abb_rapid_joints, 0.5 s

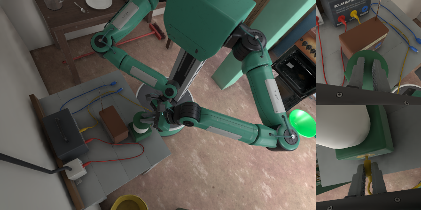R joints 68 4 -97 104 -148 89 131, 493 129 51, 55 10 -83, -36 -87 -34, 12. L joints 71 55 -77 120 -103 46 3, 562 111 202, 36 -64 -68, -88 -48 -1, 16. Torso joints 691. Base. Camera 833 242 923, -44 -16 -88, -63 76 18
T_ROB_R: MoveAbsJ [67.7,3.9,-97.1,104.4,-147.9,89.3,130.9], vmax, fine, tool0;
T_ROB_R: g_MoveTo 11.6;
T_ROB_L: MoveAbsJ [71.3,54.7,-76.8,119.7,-102.8,46.2,2.7], vmax, fine, tool0;
T_ROB_L: g_MoveTo 15.5;
Set_torso [690.9];
Set_base [0.0,0.0,0.0];

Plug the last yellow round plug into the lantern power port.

T_ROB_R: MoveAbsJ [68.0,4.6,-96.7,103.5,-147.9,88.3,130.2], vmax, fine, tool0;
T_ROB_R: g_MoveTo 0.0;
T_ROB_L: MoveAbsJ [70.7,53.6,-78.1,118.4,-103.7,47.5,2.9], vmax, fine, tool0;
Set_torso [689.4];
